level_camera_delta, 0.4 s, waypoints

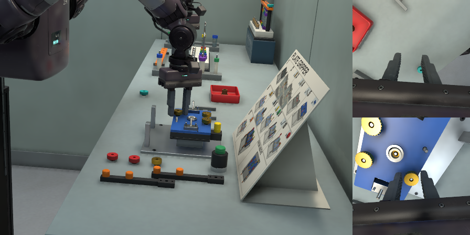R 33 445 1398, 0 100 0, -90 0 -44, 33. L 35 343 1728, 0 100 0, -83 0 -56, 36. Base. Camera 525, 2 32 95, 100 -6 0

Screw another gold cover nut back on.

R500500500500503500467 L500500500 B500500500
